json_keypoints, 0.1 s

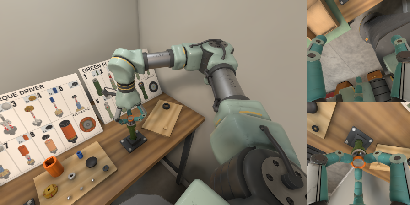R 452 -286 148, 0 0 -100, 2 -100 0, 27, tips 0 -22 132, 19 10 132, -19 10 132. L 247 192 366, 0 0 -100, 0 -100 0, 142, tips 0 82 147, 71 -41 147, -71 -41 147. Base. Head -44 39. Camera 87 -61 575, 56 -54 -63, -70 -72 0
{"right": {"points": [451.3, -286.0, 268.2, 451.3, -262.3, 148.2, 452.1, -309.3, 148.1], "thumb": [0.0, -22.2, 132.4], "index": [18.7, 9.5, 132.3], "middle": [-19.0, 9.9, 131.9]}, "left": {"points": [247.4, 192.0, 486.0, 247.2, 110.7, 366.2, 247.0, 272.8, 365.9], "thumb": [0.0, 82.0, 146.6], "index": [71.1, -41.0, 146.5], "middle": [-71.1, -41.0, 146.5]}, "base": [0.0, 0.0, 0.000], "head": [-0.770, 0.679]}

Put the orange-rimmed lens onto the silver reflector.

{"right": {"points": [451.9, -285.6, 265.3, 451.9, -269.4, 145.3, 452.5, -301.7, 145.3], "thumb": [0.0, -19.2, 130.8], "index": [15.4, 7.6, 130.4], "middle": [-15.1, 7.9, 130.1]}, "left": {"points": [247.7, 192.4, 485.9, 247.6, 111.0, 366.2, 247.3, 273.1, 365.7]}}
